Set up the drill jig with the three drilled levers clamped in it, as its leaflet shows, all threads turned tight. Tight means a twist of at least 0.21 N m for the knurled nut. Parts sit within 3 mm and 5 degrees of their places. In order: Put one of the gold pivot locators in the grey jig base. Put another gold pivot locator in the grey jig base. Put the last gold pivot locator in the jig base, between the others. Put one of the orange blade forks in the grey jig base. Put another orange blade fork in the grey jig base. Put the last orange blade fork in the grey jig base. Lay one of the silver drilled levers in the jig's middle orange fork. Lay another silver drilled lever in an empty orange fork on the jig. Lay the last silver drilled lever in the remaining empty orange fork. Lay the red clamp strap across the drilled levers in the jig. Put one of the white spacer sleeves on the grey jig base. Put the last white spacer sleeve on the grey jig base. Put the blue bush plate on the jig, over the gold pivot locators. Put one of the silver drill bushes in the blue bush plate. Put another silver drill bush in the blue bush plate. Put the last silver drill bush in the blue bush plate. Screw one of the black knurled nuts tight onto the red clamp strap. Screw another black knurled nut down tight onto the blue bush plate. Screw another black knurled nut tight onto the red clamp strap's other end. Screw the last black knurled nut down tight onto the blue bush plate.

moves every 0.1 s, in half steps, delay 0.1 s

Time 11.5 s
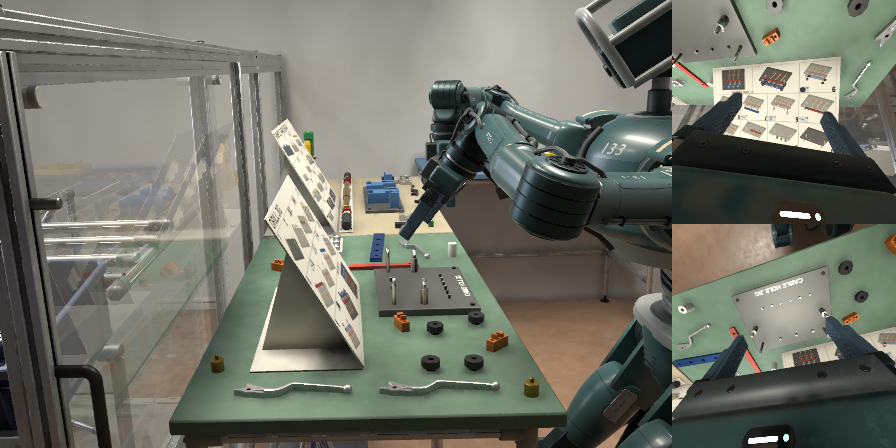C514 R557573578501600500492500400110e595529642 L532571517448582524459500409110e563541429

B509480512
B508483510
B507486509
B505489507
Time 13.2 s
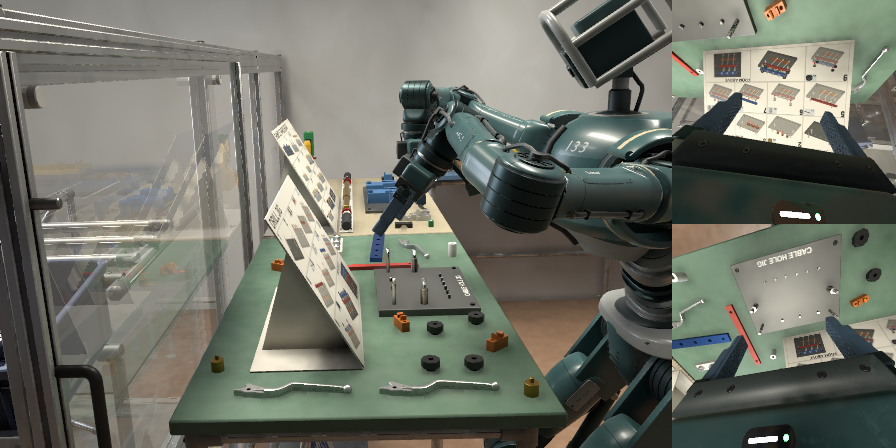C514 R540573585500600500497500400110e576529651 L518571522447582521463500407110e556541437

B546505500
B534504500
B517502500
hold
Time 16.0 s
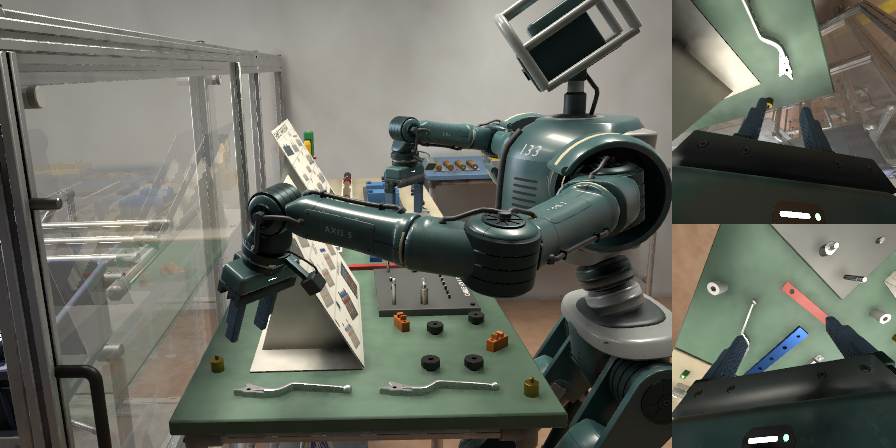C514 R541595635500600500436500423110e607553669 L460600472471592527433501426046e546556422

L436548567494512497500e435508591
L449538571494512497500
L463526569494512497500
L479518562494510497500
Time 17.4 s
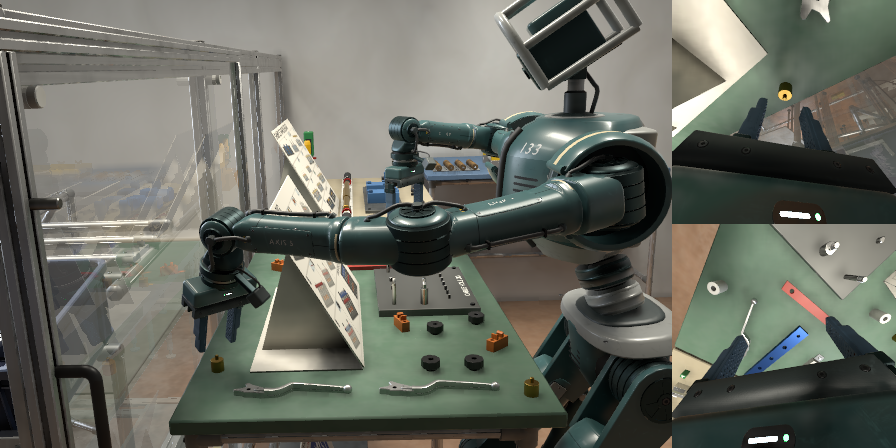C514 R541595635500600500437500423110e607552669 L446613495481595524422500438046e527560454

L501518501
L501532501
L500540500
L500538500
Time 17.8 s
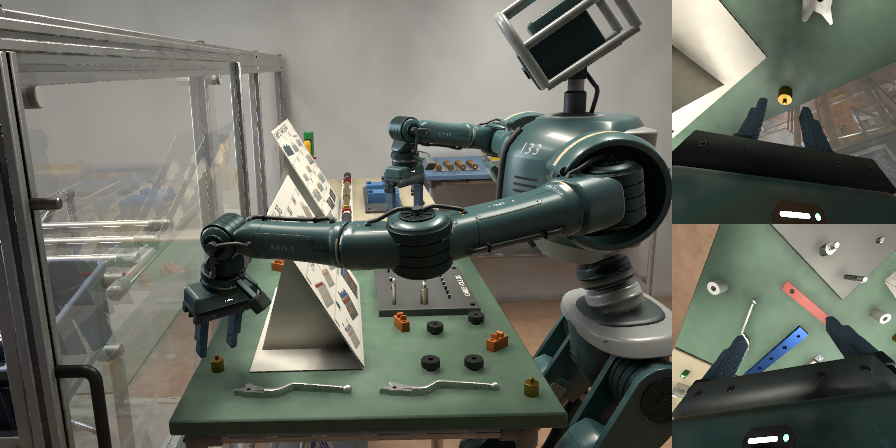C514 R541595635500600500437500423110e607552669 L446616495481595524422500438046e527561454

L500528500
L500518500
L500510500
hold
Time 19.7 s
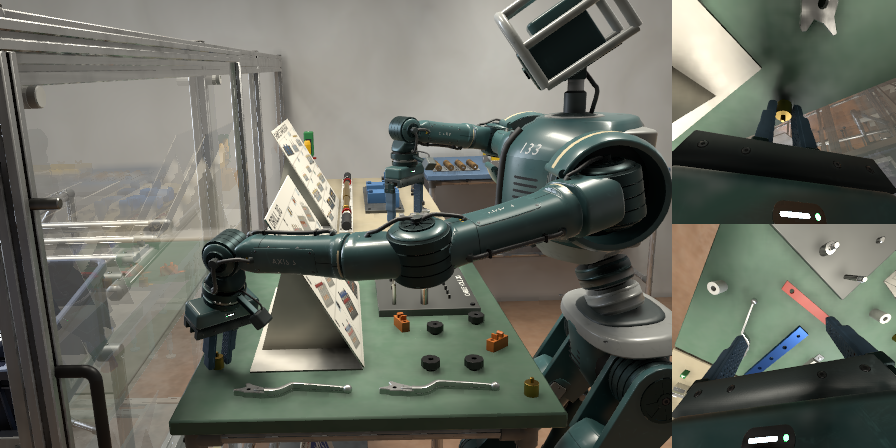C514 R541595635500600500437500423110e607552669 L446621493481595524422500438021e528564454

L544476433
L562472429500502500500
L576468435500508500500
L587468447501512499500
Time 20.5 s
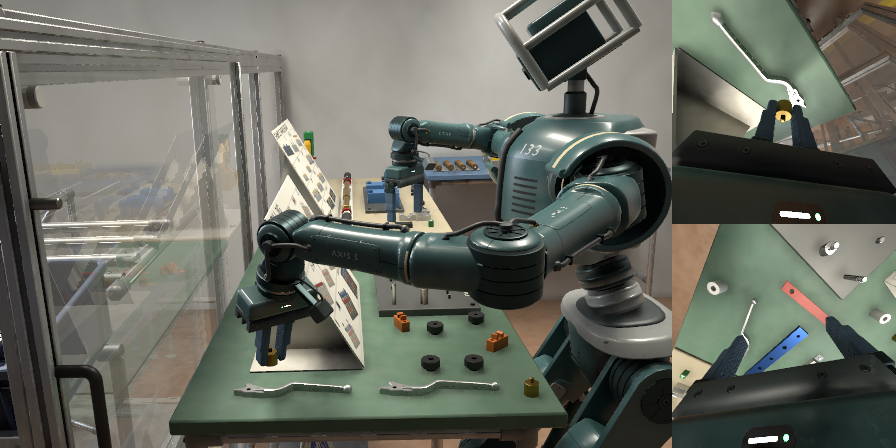C514 R541595635500600500437500423110e607553669 L474609471483595526416499445021e549559419

Re500504500 L603468523499514499500e552480464
L598468542500514497500e539486474
L592472556500514497500e522488485
L584474570501514499500
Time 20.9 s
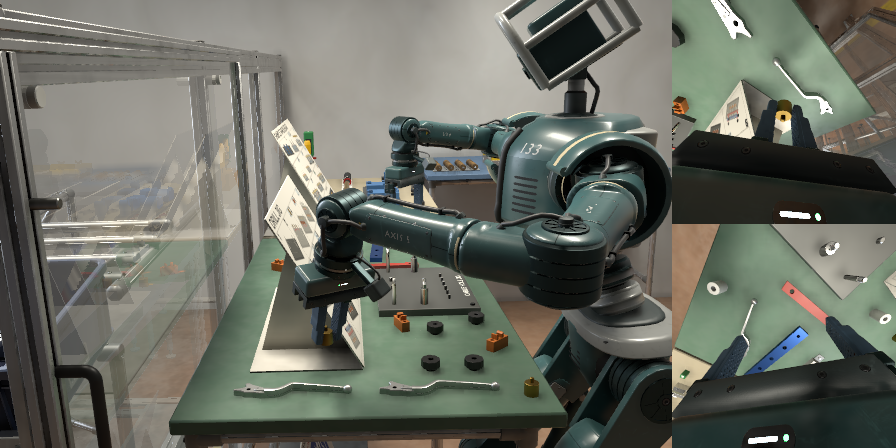C514 R541595635500600500437500423110e607553669 L495602475485595527411499454021e561556410

L575478578501514499500
L566478589501514499500
L558484594500514500500
L549488600500514500500
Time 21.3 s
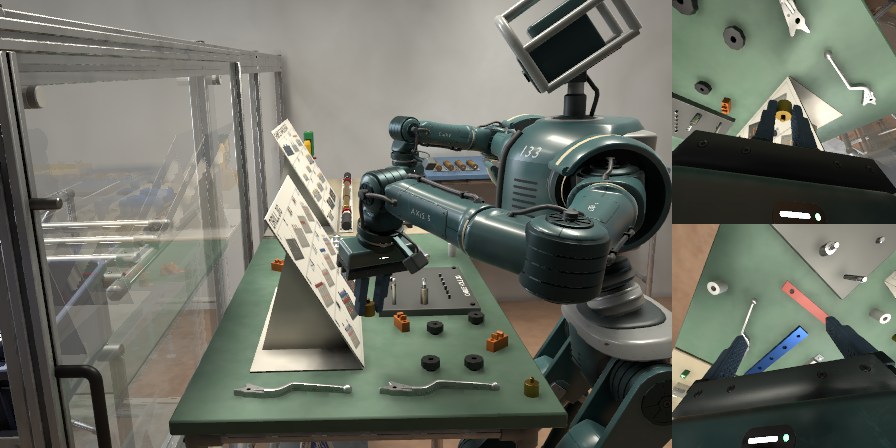C514 R541595635500600500437500423110e607554669 L512597490488595529407500462021e559554411

L543490603500514500500
L536492604501514499500
L532496605501514499500
L526500608500512500500
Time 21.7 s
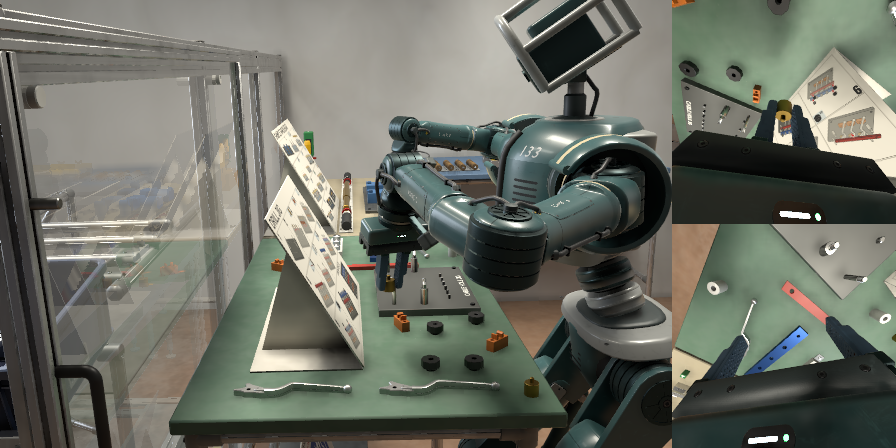C514 R541595635500600500437500423110e607554669 L521595511491595529404500472021e545554423

L522502609501512501500
L516506609501514501500e443496602
L512510608503514500500e453498601
L508516606501512499500
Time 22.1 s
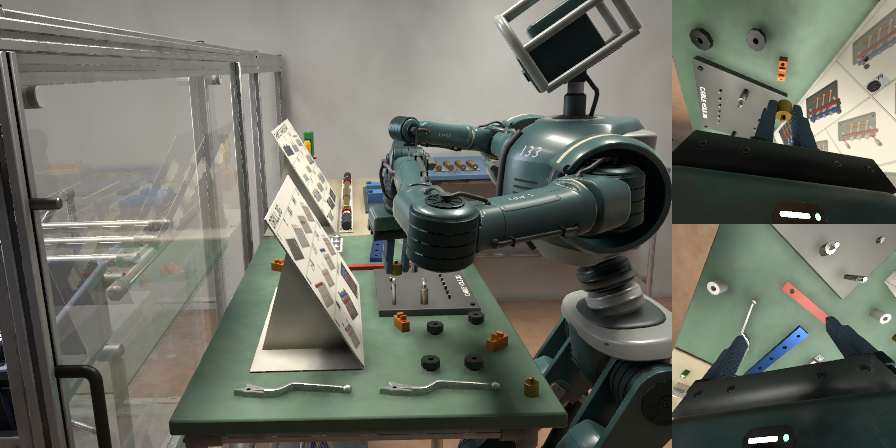C514 R541595635500600500437500423110e607554669 L526596534494595530402500481021e531554443

L505526603500512500500
L502532592501514501500
L500542572501514501500
L499548545501512501500
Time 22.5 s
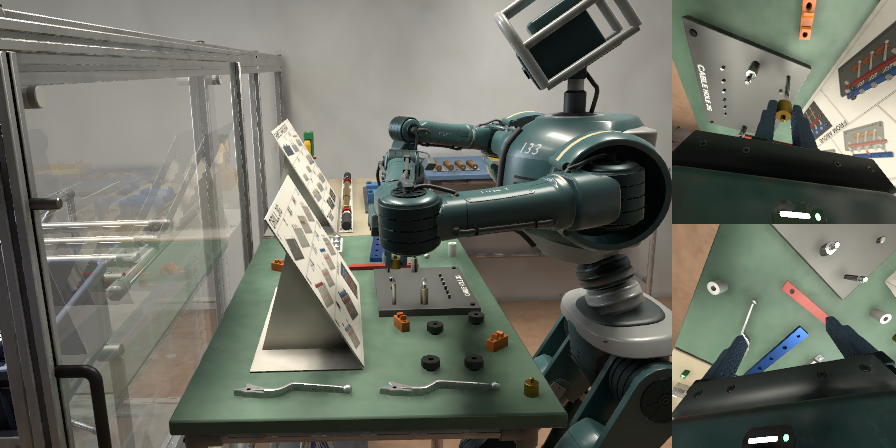C514 R541595635500600500437500423110e607553669 L528600556497595530400500491021e524556464

L500550523500512500500
L500542508500512500500
L501532501500510500500
L500522500
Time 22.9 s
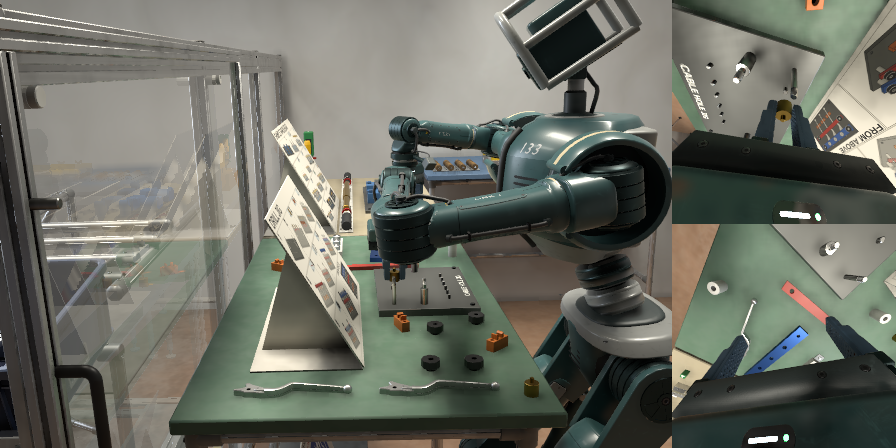C514 R541595635500600500437500423110e607553669 L528610562500595530400500500021e524561470

L499514499500502500500
hold
hold
L500500500
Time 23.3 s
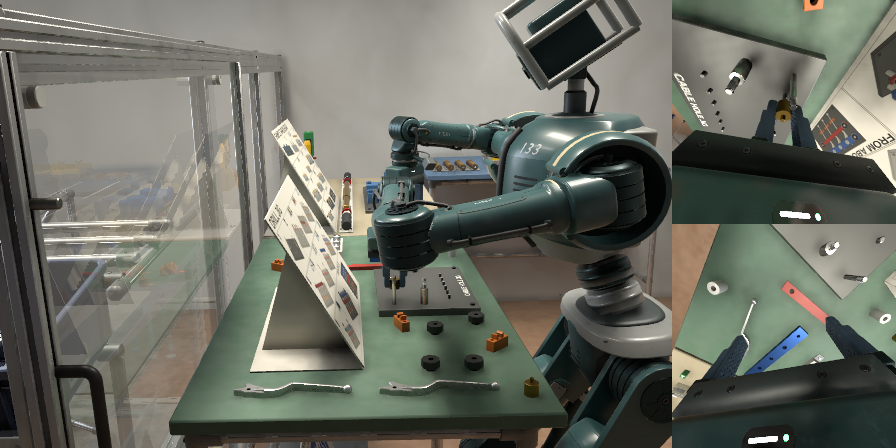C514 R541595635500600500437500423110e607553669 L528613562500595531400500502021e524563470

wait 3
L500502500501500499500
L499506501
L499508501501500499500
L501510501
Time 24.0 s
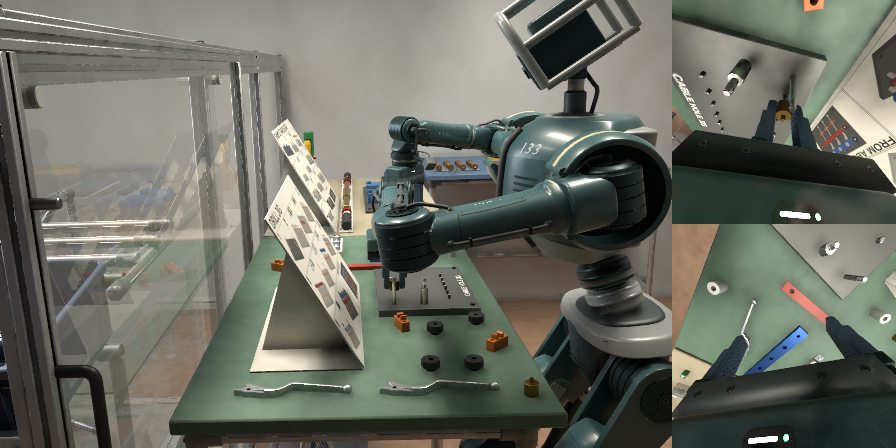C514 R541595635500600500437500423110e607553669 L528614562501595531400500502021e524564469

L501510501
L500510500
L500510500
L500512500
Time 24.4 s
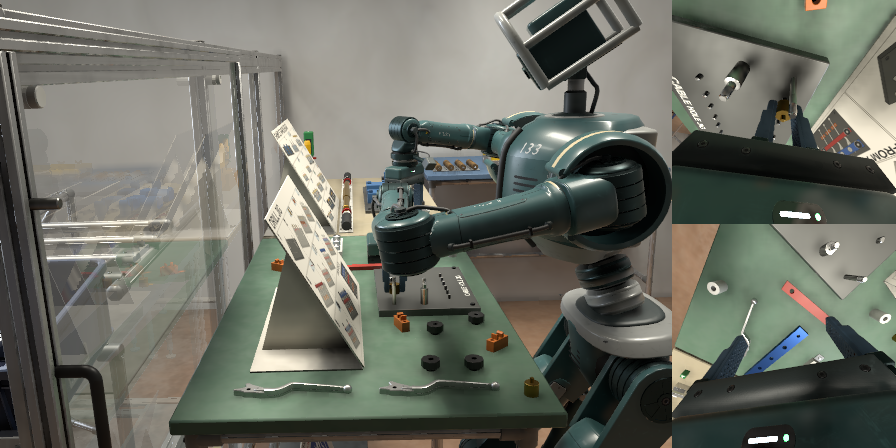C514 R541595635500600500437500423110e607553669 L528616563501595532400501503021e524565470

L500512500
L500510500
L500508500
L500506500e500500497
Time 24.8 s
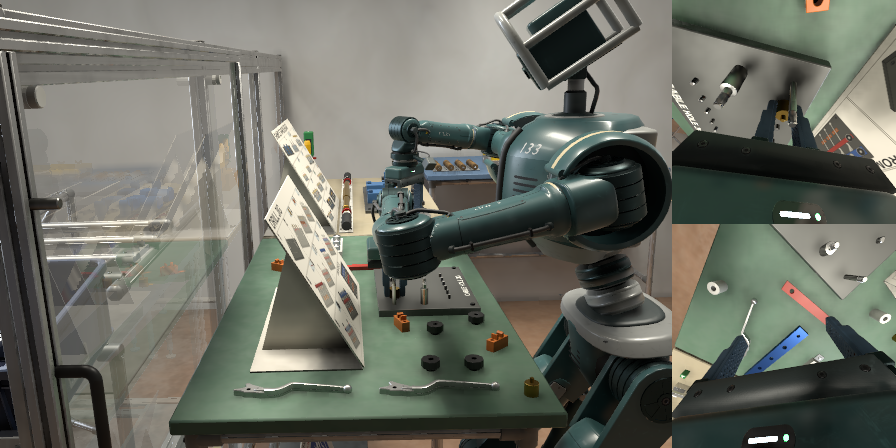C514 R541595635500600500437500423110e607553669 L528619563501595532400500503021e525566470

L500504500e499496499
Le499494499
hold
hold
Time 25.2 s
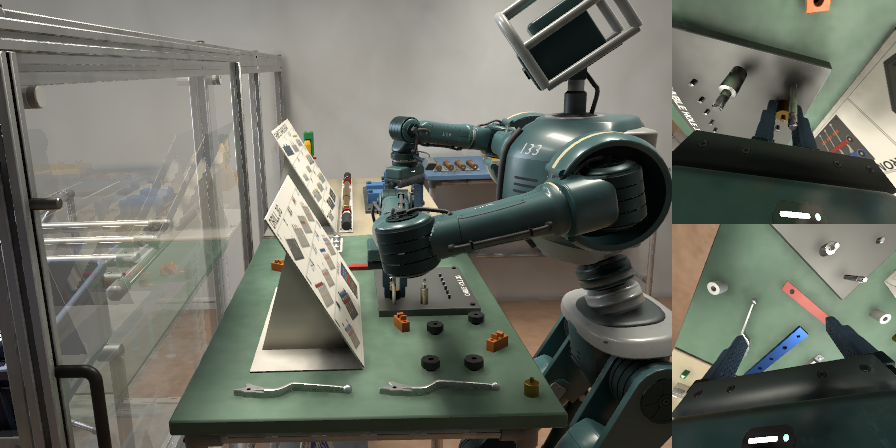C514 R541595635500600500437500423110e607553669 L528619563501595532400500503021e525566470

hold
R491504503499512499460 L500504500500500500535
R483508505497522497460
R466512508496526496460 L500502500
R452512510496526496460 L499498499
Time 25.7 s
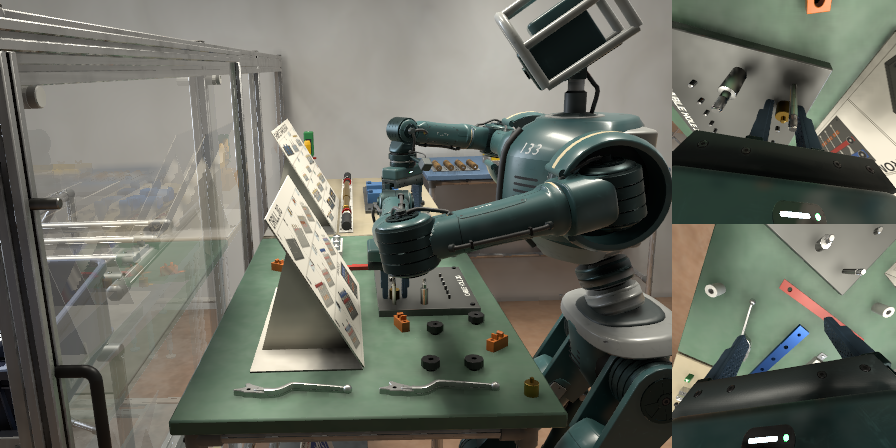C514 R540596636501600499431500428101e606552669 L528620563501595532400500503033e525566470

R430512511496526499460 L499496499
R415512510496526499463 L500494500
R405514505494526497500 L501486501
R400516499494526497500 L500478500
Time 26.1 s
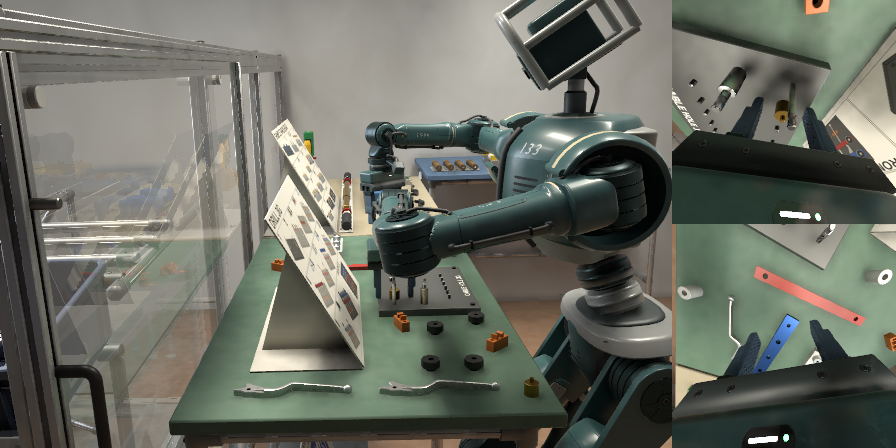C514 R526598638503600496418500442065e594549668 L528619563501595532400500503056e525565469

R397516494496524499500e409476474 L500462494497494500500
R396516489496524499500e407478467 L499450484494486500500
R397516485496526499500e410488461 L501442460494482500500
R399520478494526500500e409494454 L504442435493482498500
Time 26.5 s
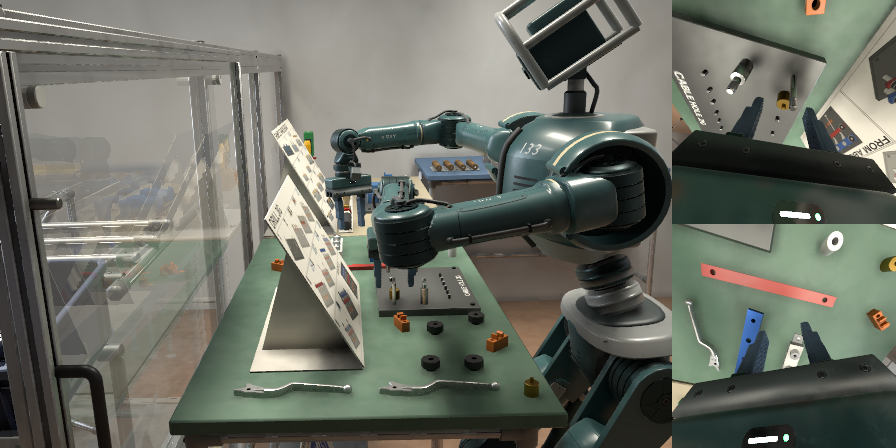C514 R505602638505600491409501458046e574544663 L528612561500595530400500498056e524561469

R400520471494526500500 L506452414493482498500
R402520464494526500500 L508462401493482498500
R405522456494526500500 L508472395493482498500
R410524447494526500500 L508478393493484498500
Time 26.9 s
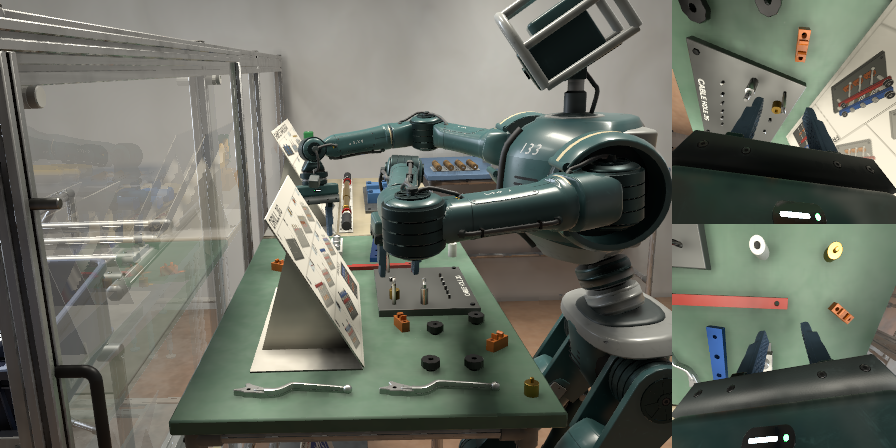C514 R484606633504599487403501477046e555544652 L529601545496597525401500485056e526555455

R422522436496526501500 L508482390492484497500
R438520427496526501500 L509486388492482497500
R466512424496526501500 L511490390492482497500e558486408
R491506431494526500500 L511492390492482497500e567488408
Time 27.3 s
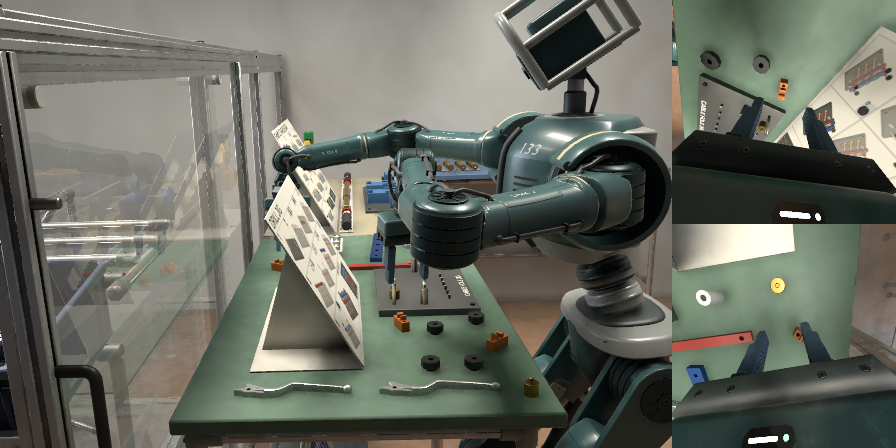C514 R468610620501599483400501495046e541548638 L530597522495598520404500472056e535552436

R514502445493526501500 L511492390492482497500e577492412
R523502458494524503500 L508494390493482496500
R522504476496520501500 L508496390493482496500
R514508486497514500500 L511498390493484496500
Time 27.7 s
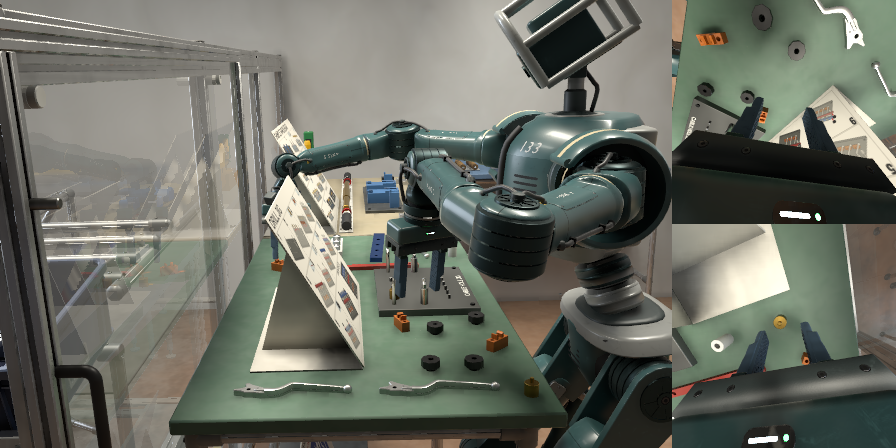C514 R469611608497598479401500514046e542547639 L532595499494599514409501460056e551550417

R507508496 L511498390492484497500
R501506499 L511498390492482497500
R499504501500500500500 L509498391493482496500
L508500390493482496500
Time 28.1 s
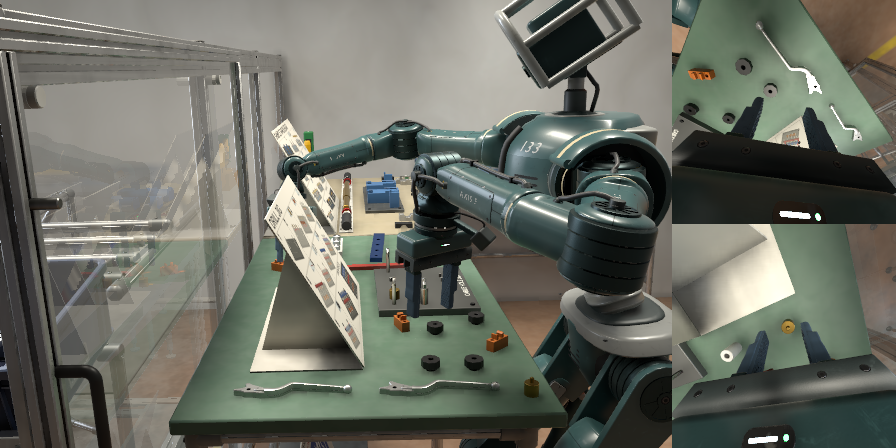C514 R470613606496598478402500520046e543547641 L534595475495599509414500449056e572550405

L508500390493482496500
L511500390493482496500
L511500390493482496500e581502492
L511500396493484496500e565504496
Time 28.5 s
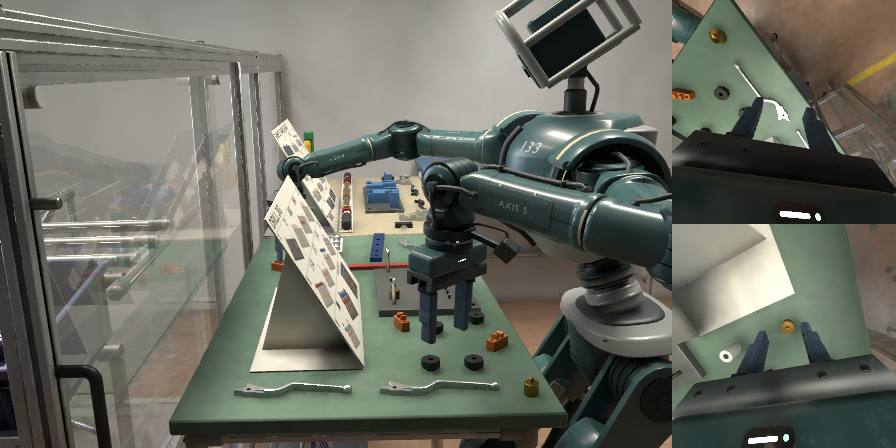C514 R470613606496598478402500520046e543547641 L536595452497600504422501438056e593549400

L507500424496486496500e541502499
R500498500 L504500458497490497500e520500500
L502500484
hold
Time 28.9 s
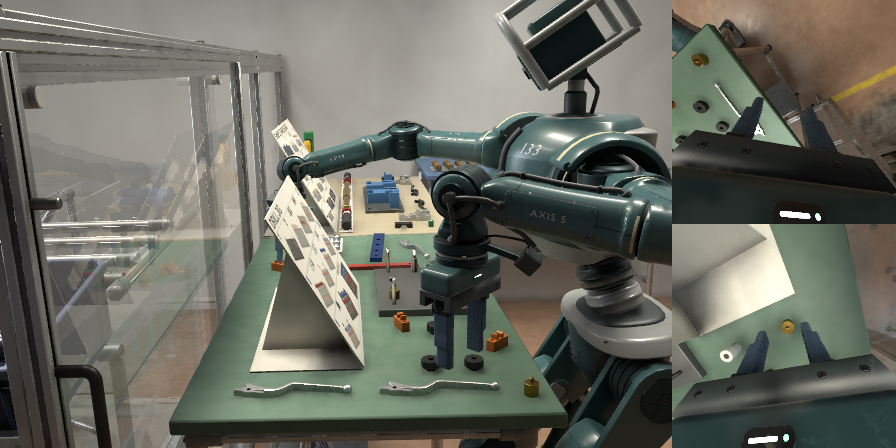C514 R470613606496598478402500520046e543548641 L537595436500600501428501430056e603550399

hold
hold
R499508501
R496518501
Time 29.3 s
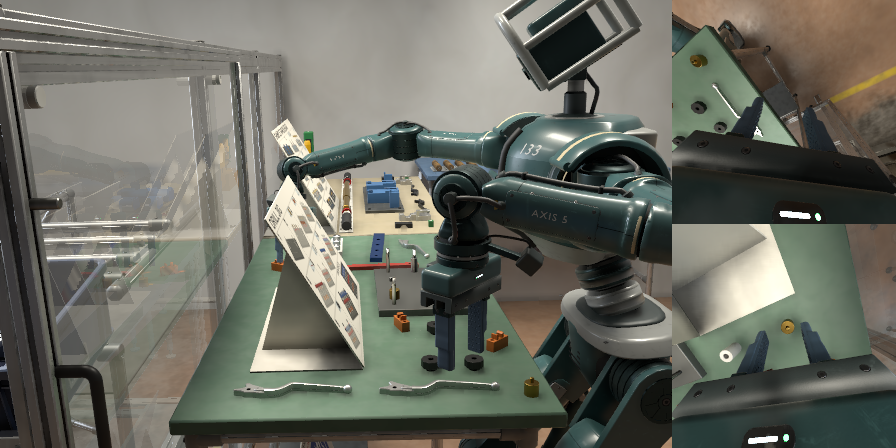C514 R470613606496598478402500520046e543548641 L537595435500600501429500430056e603550399

R496534501
R496542501
R497540500
R499530501
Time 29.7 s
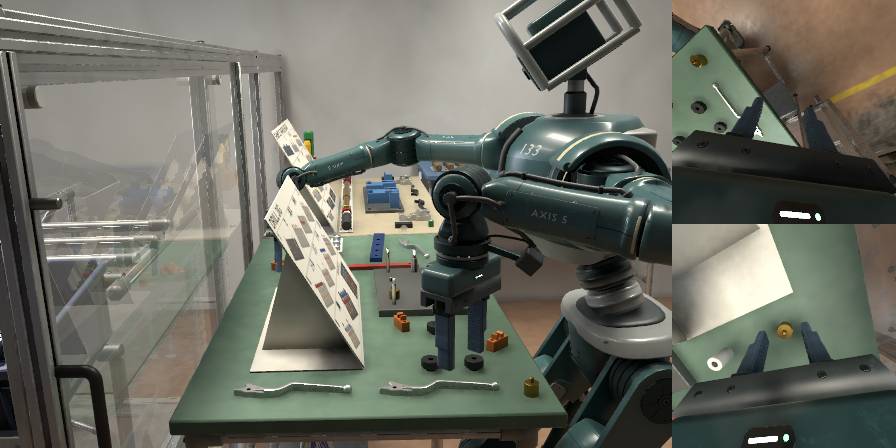C514 R469620607496598478402500520046e542551640 L537595435500600501429500430056e603550399

R500516500
R500508500
hold
R500502500
